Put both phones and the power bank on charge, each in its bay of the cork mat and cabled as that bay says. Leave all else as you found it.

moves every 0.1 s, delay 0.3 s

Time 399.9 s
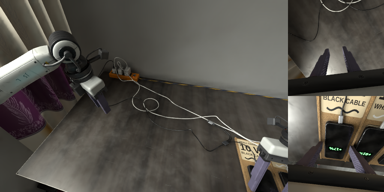C544 R595626272489590458597500475083e633549233 L459600337511598514576500436040e392557288 E505544

hold
hold
R500491500
R500481500
R499468503
R498459506
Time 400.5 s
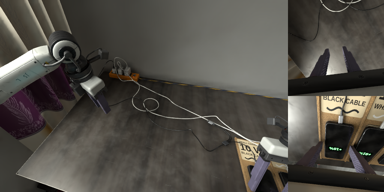C544 R595625272489590458597500475083e633549233 L459600337511598514576500436040e392557288 E505544

R497458511503499500500
R495464516506498500500
R493473522510496499500
R492481527514494499500
R491486529516493499500
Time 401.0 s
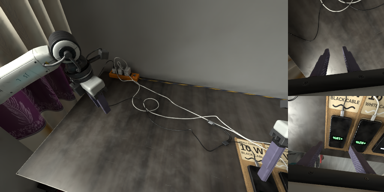C544 R594606276490592462597501476083e634546234 L459600337511598514577500436040e392557288 E505544

R490488530517493499500
R490487531518494499500
R490487531518494499500e500494502
R490487531517493499500
R490486530517493499500
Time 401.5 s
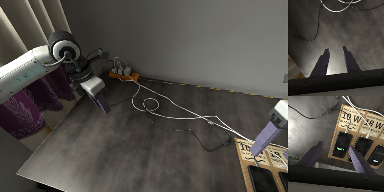C544 R589596291495599488599503488083e633544237 L459600337511598514577500436040e392557288 E505544

R490486530518493499500
R490486530518493499500
R490486529517494499500
R491487527516495499500
R493490520512496499500
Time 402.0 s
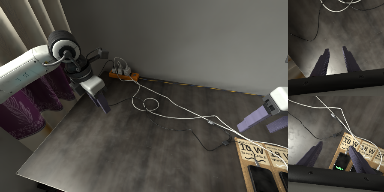C544 R584589308497598521600503502083e633542239 L459600337511598514577500436040e392557288 E505544

R495493513508497500500
R497496507
hold
hold
hold
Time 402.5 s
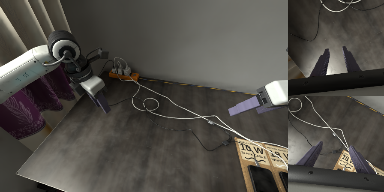C544 R580583319496591542599500510083e633542239 L459600337511598514576500436040e392557288 E505544

E492500
E470502
E437504
E404506
E380507
E371508
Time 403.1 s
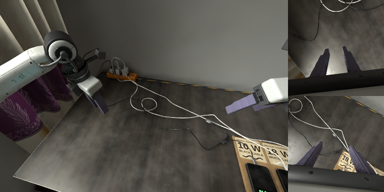C544 R576583322494591542599500514083e632542244 L454600335511598514579500439040e389557284 E503544

E378507
E400506
E434504
hold
hold
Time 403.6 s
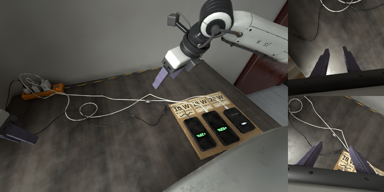C546 R510582350472591531574500568083e600541318 L402599292501598518600500494040e377556213 E468546

hold
hold
hold
hold
hold
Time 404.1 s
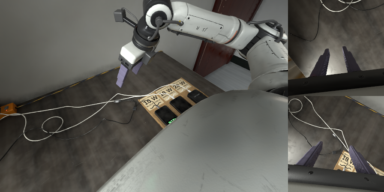C547 R482582350465591524556500583083e578541339 L390599269497598517599500517040e384556186 E455547

hold
hold
hold
hold
hold
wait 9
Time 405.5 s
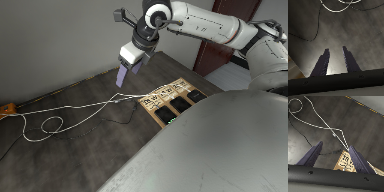C547 R482582350465591524556500583083e578541339 L390599269497598517599500517040e384556186 E455547

done
